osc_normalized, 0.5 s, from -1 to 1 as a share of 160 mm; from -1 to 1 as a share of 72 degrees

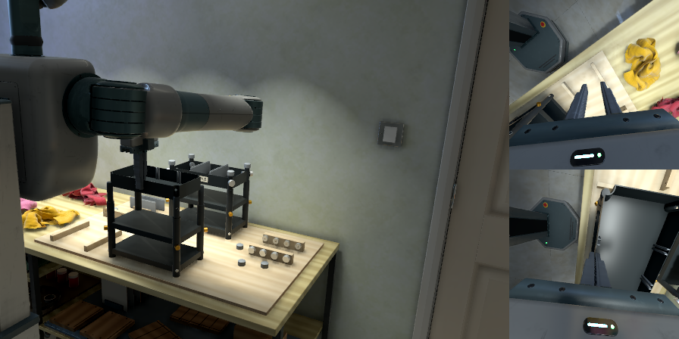R 444 23 1078, 1 0 -100, 100 1 1, 1. L 462 418 1013, 0 0 -100, 42 91 0, 32. Base. Camera -626 -879 1511, 87 41 -26, 44 -90 5

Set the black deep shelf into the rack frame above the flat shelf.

[-0.005, -0.003, -0.073, 0.000, 0.000, 0.000, 1.00, 0.000, 0.000, 0.000, 0.000, 0.000, 0.000, 0.50, 0.000, 0.000, 0.000]
